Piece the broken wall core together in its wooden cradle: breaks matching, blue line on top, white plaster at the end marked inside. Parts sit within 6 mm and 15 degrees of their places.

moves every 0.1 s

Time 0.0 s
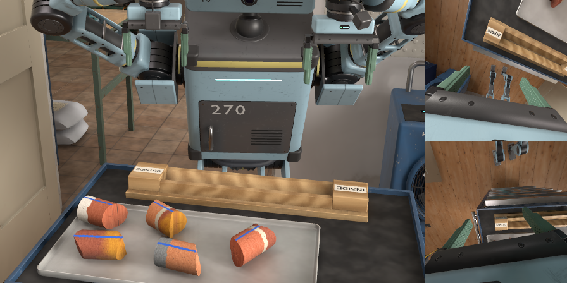C524 R470596577501600500600499497110e408574609 L564595541500600499400500503110e616568590

hold
B504498505
B514493518
B527487535
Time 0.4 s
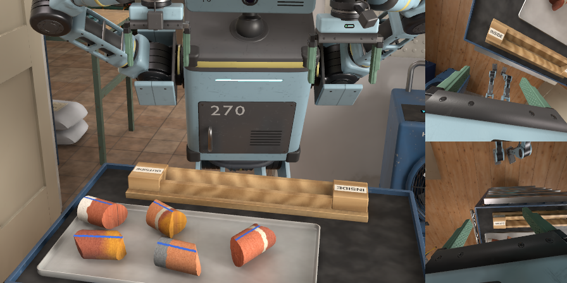C524 R471596573501600500600499501110e408574605 L567594540500600498400500499110e616568590

B539481551
B547477561
B551476566
B550477565
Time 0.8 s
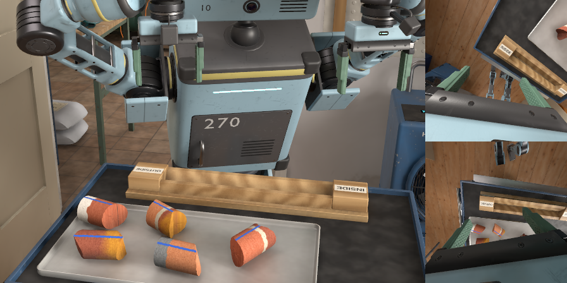C524 R480596542501600501598499519110e412574566 L580595527500600499402500481110e620568587

B545479559
B536482547
B525488532
B512495515
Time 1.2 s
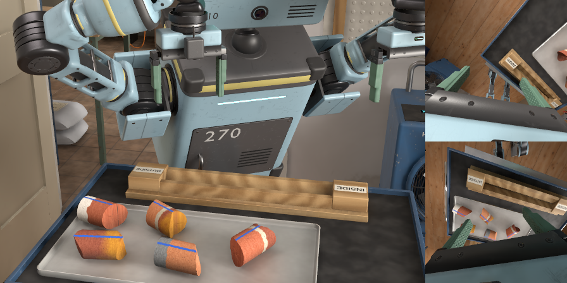C524 R490597522501600501595499531110e421573534 L591595520500600499405500468110e623568586

hold
hold
hold
hold
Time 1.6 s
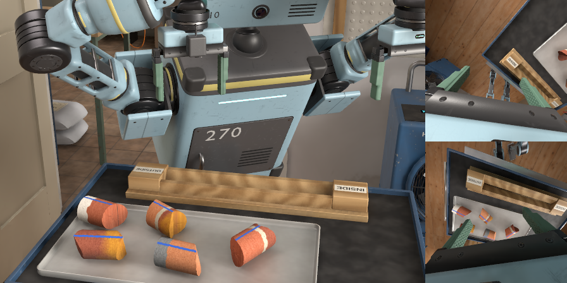C524 R490596524501600500595499531110e421573533 L591595522500600499405500468110e623568586

hold
hold
hold
hold
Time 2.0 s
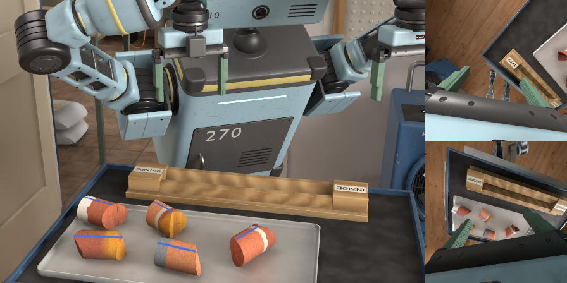C524 R490596524501600501595499531110e421574533 L591595522500600499405500468110e623568586

hold
R496503498500506500462e497506497 L502500500
R491507496500514500500e493511496 L505500502
R483514492500526500500 L510500503
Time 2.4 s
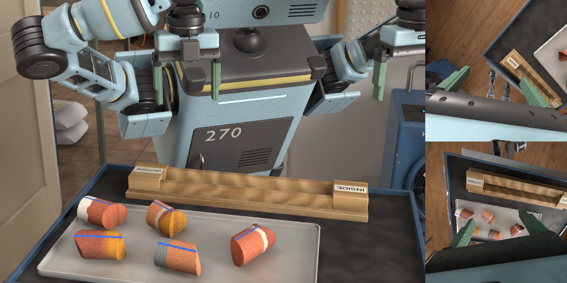C524 R488598522501600501599499517087e420576532 L593595522500600499405500468110e624568586

R476520488500537500500 L514500504
R471524486500545500500e474522505 L516500505
R469526485499548500500e473523507 L517500506
R468526485499550500500e473522510 L518500506
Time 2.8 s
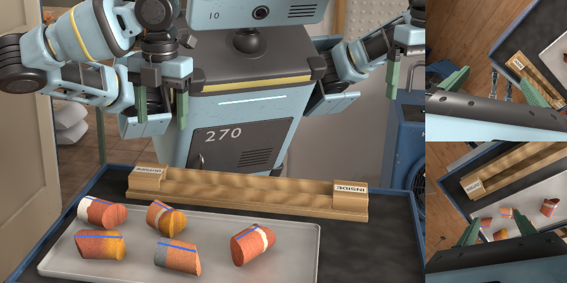C524 R475609516501600500587499451072e409584534 L600595524500600499405500468110e628570589

R468525485500550500500e475526508 L518499506501500500500
R468526485500550500500e477525509 L517500505
R468527484500550500500e478521513 L515500504
R468527484500550500500e479519515 L511500503
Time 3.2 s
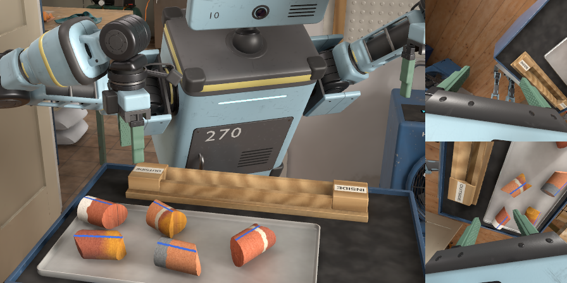C524 R461621509501600500530500405072e398595539 L607595527500600500405500468110e631571592

R468526485499550500500e482519514 L507500502
R470524486499547501500e485520511
R474522487500542500500e488519509
R481516490500531500500 L500500500
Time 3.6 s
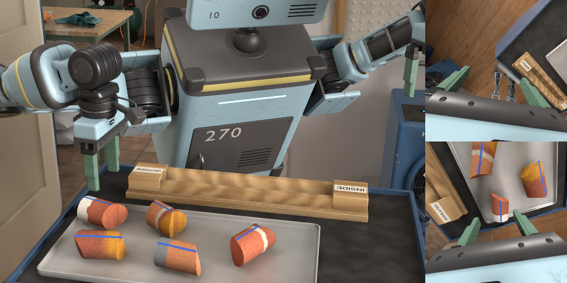C524 R449631503501600500464501407072e391603544 L608595527500600500405500468110e632571593

R488509494500519500500
R495504498500508500500
hold
R500500500
hold
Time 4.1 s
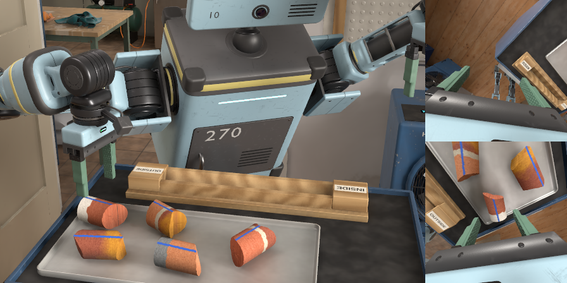C524 R447633502500600500454501411072e390605546 L608595527500600500405500468110e632571593

R500501500
R500508499500501500500
R500516499
R500523499
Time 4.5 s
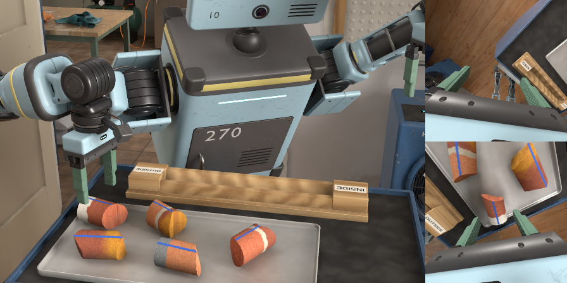C524 R447637502500600500453501412072e389606546 L608595527500600500405500468110e632571593

R500526499
R500524500
R500520500
R500513500
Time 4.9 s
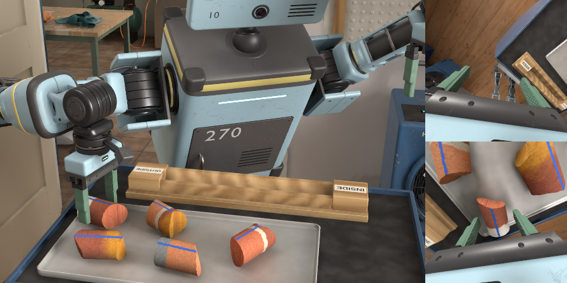C524 R447646502500600500453500412072e388610547 L608595527500600500405500468110e632571593

R500507500500500500460
R500502500500500500460
R500500500500500500460
R500499500500500500460
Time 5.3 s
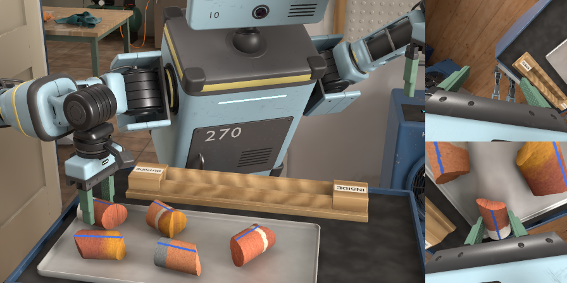C524 R447648502500600501453501412049e388610547 L608595527500600500405500468110e632571593

R500498500500500500490
R500490500500500500490
R501480500500499500490
R503468500500497500500
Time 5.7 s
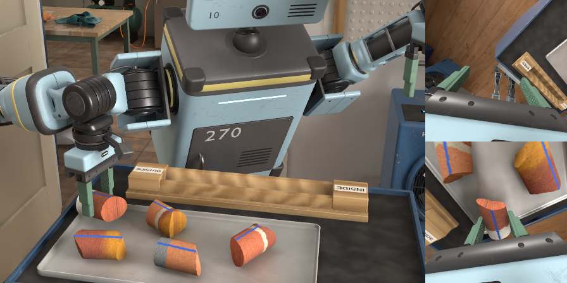C524 R447643502500600501454501411049e388609547 L608595527500600500405500468110e632571593

R508459501500493500500e509484491
R519460503500483500500e514478487
R532467506500471500500e519478482
R544480508500460500500e524479478
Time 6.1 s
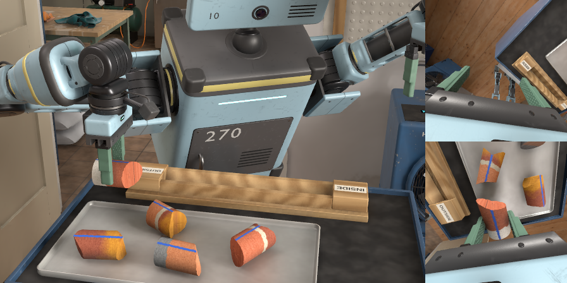C524 R457627504500600500486500401049e394601541 L608595527500600500405500468110e632571593

R551493510500453500500e529482475
R554499511501450500500e532485474
R554500511501449499500e536487474
R554500510500449499500e538489475
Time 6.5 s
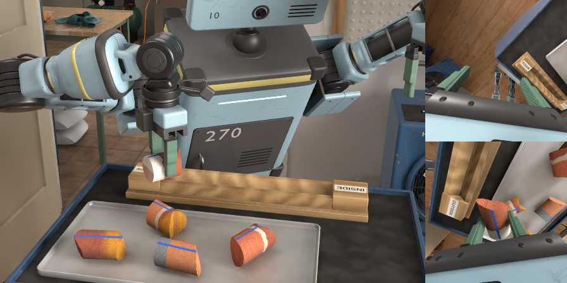C524 R481626508500600501557501418049e408594530 L608595527500600500405500468110e632571593

R554500510500450499500e540491476
R554500511500450499500e544493477
R554500511500449500500e546495479
R554499510500449500500e549497481
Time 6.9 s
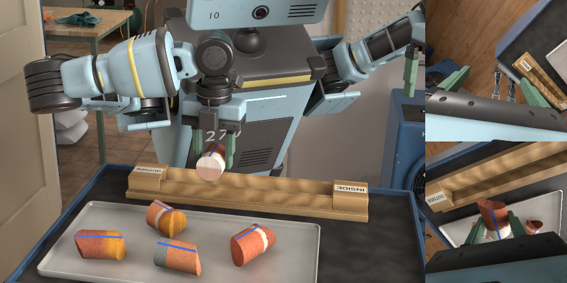C524 R501626512500600501596500471049e427591520 L608595527500600500405500468110e632571593

R554499510500449499500e551499484
R554500510500449499500e552501487
R553500510500449500500e552504490
R553500510500449500500e554504494
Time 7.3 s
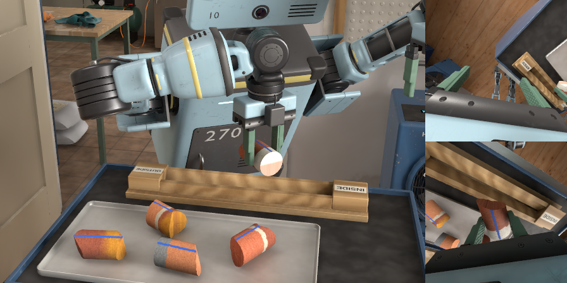C524 R527626517500600501584500554049e451591514 L608595527500600500405500468110e632571593

R553502510500450499500e551496501
R550502510500453499500e547494505
R544502508499458499500e543498506
R532502506499469499500
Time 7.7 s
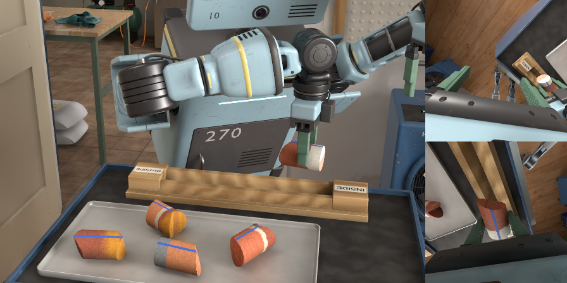C524 R548628521500600501532499595049e472590516 L608595527500600500405500468110e632571593

R519501503500481500500
R508500501500491500500
R502499500
R500499500
R500499500500500500500
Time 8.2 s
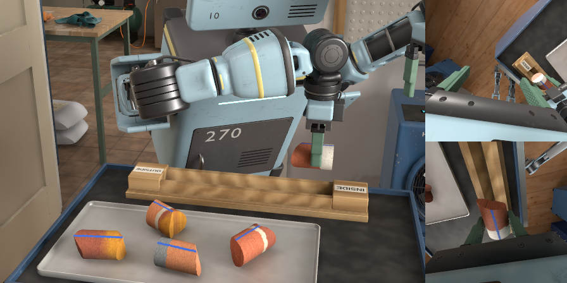C524 R552628522500600501520499598049e477591517 L608595527500600500405500468110e632571593

hold
R500500500
R499503499501500500500
R499508499502500500500
R499516500
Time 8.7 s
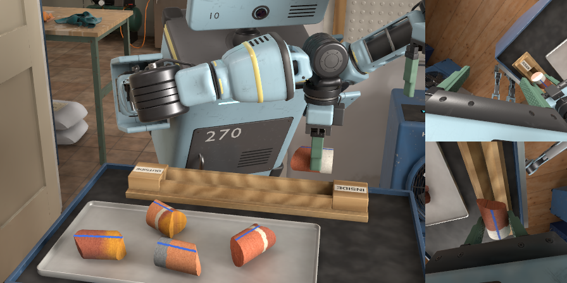C524 R551630522500600502520498598049e477593516 L608595527500600500405500468110e632571593

R499522500
R500523500
R501521500
R501516500
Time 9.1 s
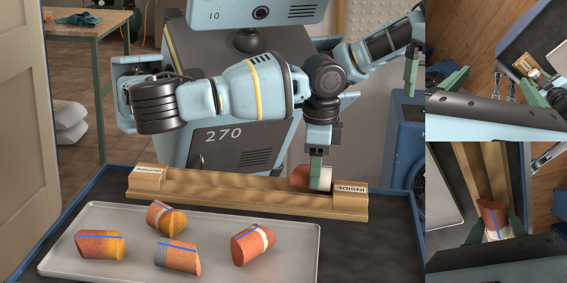C524 R552640522500600503520498598049e476598514 L608595527500600500405500468110e632571593

R502510500
R501505500
R501503500500500500521
R500501500
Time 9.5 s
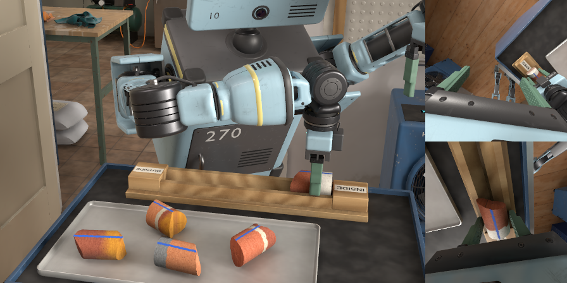C524 R552643521500600502521498598056e477600514 L608595527500600500405500468110e632571593

hold
hold
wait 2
R500493500
R500485499
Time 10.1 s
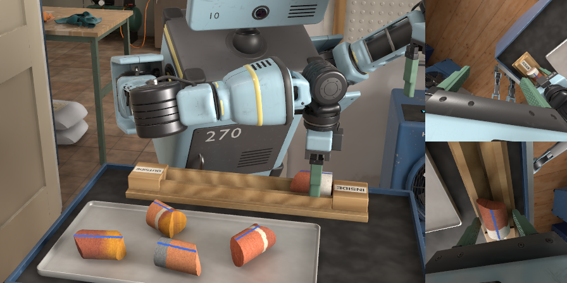C524 R552642521500600502521498598070e477599514 L608595527500600500405500468110e632571593

R500476499500503500500
R499471498500508500503e499483505
R496471494500519500500e496481505
R492476490500531500500e492483504
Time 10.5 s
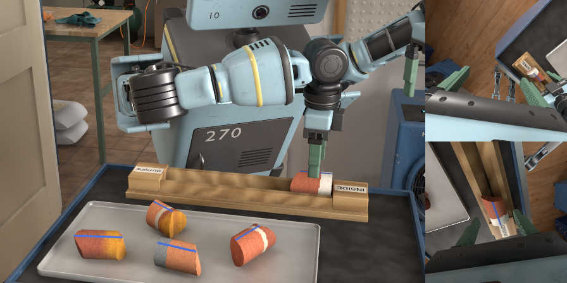C524 R551630520500600502534498594073e476593516 L608595527500600500405500468110e632571593

R489486487500542500500e488487502
R488495484500550500500e486490501
R488499483500553500500e486491501
R487501483500554501500e487492501
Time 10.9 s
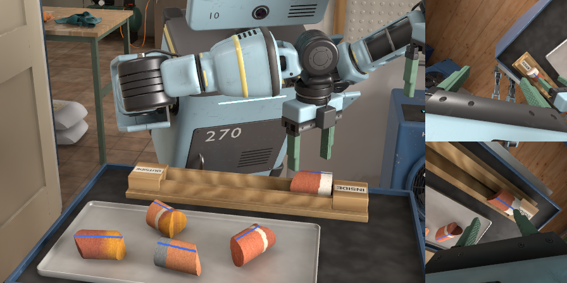C524 R546627514502600502587498549073e470588517 L608595527500600500405500468110e632571593

R487500483500555501500e487491502
R488500482500555500500e488492502
R487500483500554500500e489492502
R487500483500554500500e489491503
